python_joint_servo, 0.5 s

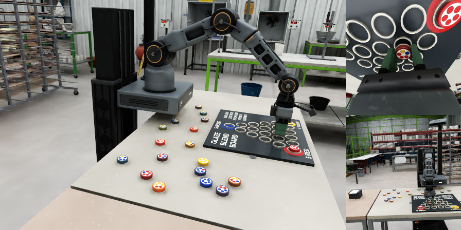R joints 8 56 78 0 46 -7, 601 -77 54, 0 0 -100, -2 -100 0, 36. Torso joints 544. Base. Camera 462 -1137 464, -26 90 -35, 96 29 4
arm.servo_j([0.141, 0.983, 1.361, 0.001, 0.795, -0.126])
arm.gripper.move(0.036)
torso.move(0.544)
base.move(0.000, 0.000, 0.000)

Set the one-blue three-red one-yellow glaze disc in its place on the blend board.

arm.servo_j([0.140, 1.013, 1.351, 0.001, 0.775, -0.125])
arm.gripper.move(0.026)
